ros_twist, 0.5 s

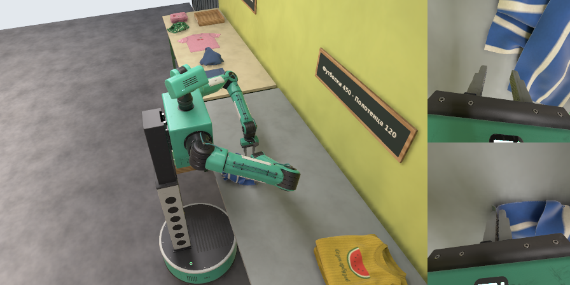R 409 -76 829, -1 5 -100, -98 22 2, 3. L 430 123 876, 1 -5 -100, -100 3 -1, 42. Base. Camera -40 -1236 2297, 13 73 -68, 97 -23 -6

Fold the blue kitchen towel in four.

right_twist: {linear: {x: 0.002, y: -0.062, z: 0.014}, angular: {x: 0.07, y: -0.01, z: 0.13}}
right_gripper: {position: 0.000}
left_twist: {linear: {x: 0.006, y: -0.062, z: -0.039}, angular: {x: 0.07, y: -0.01, z: -0.02}}
left_gripper: {position: 0.042}
cmd_vel: {linear: {x: 0.000, y: 0.000}, angular: {z: 0.000}}
